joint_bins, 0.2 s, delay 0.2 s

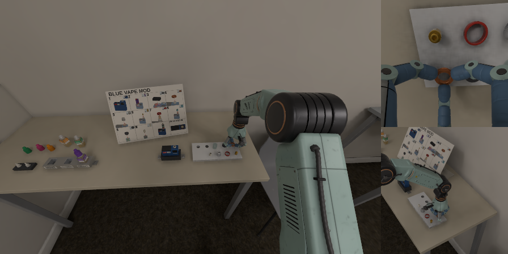R joints 5 38 82 1 52 -63, 557 -51 876, -1 0 -100, 54 84 -1, 20, tips 0 -19 132, 15 9 132, -15 8 131. Torso joints 246. Camera 57 206 1498, 73 -3 -69, -4 -100 0

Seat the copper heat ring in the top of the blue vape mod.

112 122 132 125 130 145 10 128 128 128 128 128 128 128 128 128 128
